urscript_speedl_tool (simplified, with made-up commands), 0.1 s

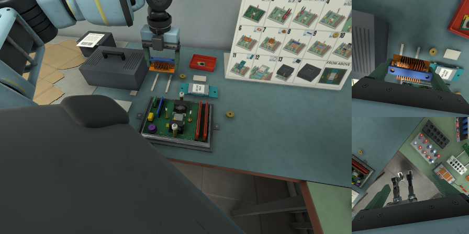R 306 82 -28, 0 100 0, 73 0 -69, 110. L -47 316 465, -1 100 0, 98 1 -19, 91. Base. Head 43 54. Camera 398, 0 81 59, 100 0 0

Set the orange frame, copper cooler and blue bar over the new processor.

right: speedl(in_tool([0.000, 0.000, 0.000, 0.00, 0.00, 0.00]), a=5)
right: rq_move(0)
left: speedl(in_tool([-0.184, 0.094, -0.039, 0.00, 0.00, 0.00]), a=5)
left: rq_move(58)
set_base([0.000, 0.000, 0.00])
set_head([0.00, 0.00])
